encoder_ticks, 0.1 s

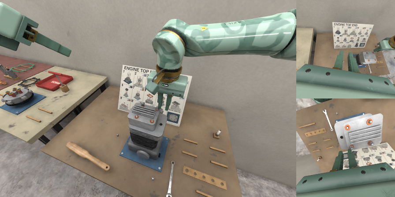R joints 125 21 -103 102 -99 99 -114, 464 -57 284, 1 0 -100, 35 94 0, 15. L joints 109 64 -56 117 -114 99 -8, 497 232 466, 58 -41 -71, -57 -82 0, 15. Torso joints 265. Base. Head 0 41. Camera 184 -1 567, 75 0 -66, 0 -100 0
3472,2288,877,3203,916,3171,756,15,3291,2775,1407,3379,753,3177,1957,15,265,0,0,2048,2049,2519

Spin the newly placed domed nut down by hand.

3470,2298,873,3205,921,3172,741,15,3292,2774,1407,3379,752,3177,1957,15,265,0,0,2049,2049,2519
